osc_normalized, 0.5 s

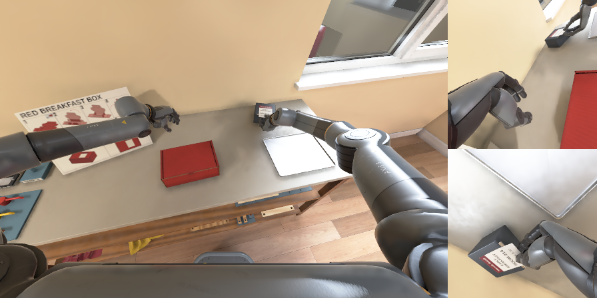R 809 -239 80, 96 15 -22, -23 4 -97, 0, tips 17 39 124, 24 54 125, 6 55 125, -13 51 121. L 656 237 166, 13 -6 -99, -90 42 -15, 33, tips 17 -23 123, 26 -72 125, 6 -73 124, -15 -73 121. Base. Head 0 52. Camera 125 0 670, 62 0 -79, 0 -100 0

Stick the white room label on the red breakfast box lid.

[-0.008, 0.003, 0.057, 0.000, 0.000, 0.000, 1.00, 0.010, 0.072, -0.029, -0.008, -0.043, -0.024, 0.000, -0.023, -0.013, 0.003, -0.024, -0.007, 0.000, 0.000, 0.000, 0.000, 0.000, 0.000, 0.40, 0.000, -0.013, -0.003, -0.002, 0.018, 0.001, 0.000, 0.013, 0.000, 0.002, 0.036, 0.000, 0.000, 0.000, 0.000, 0.000, 0.000]
